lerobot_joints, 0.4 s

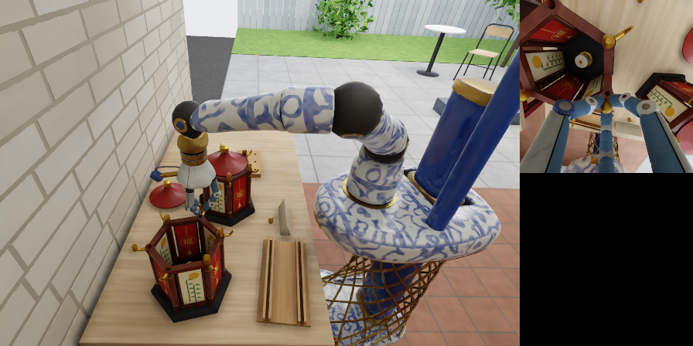R joints -46 55 -69 90 53 73 82, 564 42 229, 0 1 -100, -40 -91 -1, 12, tips 0 -13 146, 12 7 146, -13 7 146. Torso joints 591. Base. Camera 523 616 765, -16 -79 -60, -99 16 4
{"j1.pos": -46.2, "j2.pos": 54.7, "j3.pos": -69.1, "j4.pos": 90.4, "j5.pos": 53.4, "j6.pos": 73.1, "j7.pos": 82.0, "grip.pos": 8, "thumb_x.pos": 0.0, "thumb_y.pos": -13.1, "thumb_z.pos": 145.7, "index_x.pos": 12.2, "index_y.pos": 6.7, "index_z.pos": 146.0, "middle_x.pos": -12.6, "middle_y.pos": 7.2, "middle_z.pos": 145.7, "t1.pos": 590.7, "forward.pos": 0.0, "left.pos": 0.0, "turn_left.pos": 0.0}

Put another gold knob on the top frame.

{"j1.pos": -45.9, "j2.pos": 56.8, "j3.pos": -68.2, "j4.pos": 91.1, "j5.pos": 55.6, "j6.pos": 71.7, "j7.pos": 81.0, "grip.pos": 0, "thumb_x.pos": 0.0, "thumb_y.pos": -6.7, "thumb_z.pos": 142.3, "index_x.pos": 2.8, "index_y.pos": 2.3, "index_z.pos": 141.4, "middle_x.pos": -2.0, "middle_y.pos": 0.6, "middle_z.pos": 140.2, "t1.pos": 591.0, "forward.pos": 0.0, "left.pos": -0.1, "turn_left.pos": 0.0}
